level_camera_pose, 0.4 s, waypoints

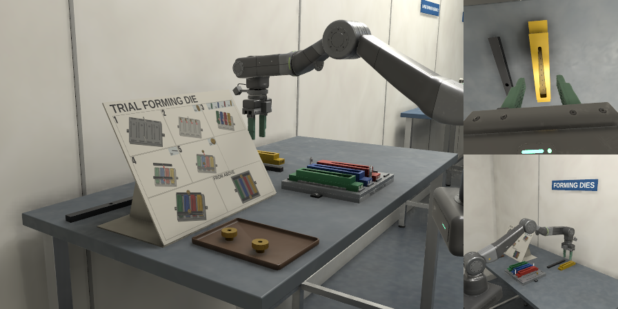R 84 268 1590, 0 100 0, 59 0 81, 53. Base. Camera 358, 0 21 98, 100 0 0
R521567647500600500559500581053 B500500500

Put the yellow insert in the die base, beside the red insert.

R521582648500600500560500580053
